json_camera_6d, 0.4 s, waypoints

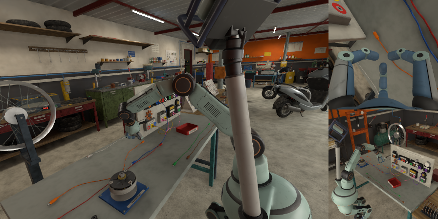R -178 180 992, 13 68 72, -17 73 -66, 22, tips 0 -19 132, 16 10 133, -16 10 133. Base. Camera 1333, -5 -96 -28
{"arm": {"position": [-0.178, 0.180, 0.992], "rotation": [0.977, 0.035, -0.212, -0.170, 0.729, -0.663], "gripper": 0.022, "thumb": [0.000, -0.019, 0.132], "index": [0.016, 0.010, 0.133], "middle": [-0.016, 0.010, 0.133]}, "base": [0.000, 0.000, 0.000]}

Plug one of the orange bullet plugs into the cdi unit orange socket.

{"arm": {"position": [-0.137, 0.180, 1.001], "rotation": [0.875, 0.092, -0.475, -0.367, 0.766, -0.527], "gripper": 0.023, "thumb": [0.000, -0.019, 0.133], "index": [0.016, 0.010, 0.133], "middle": [-0.016, 0.010, 0.133]}, "base": [0.000, 0.000, 0.000]}
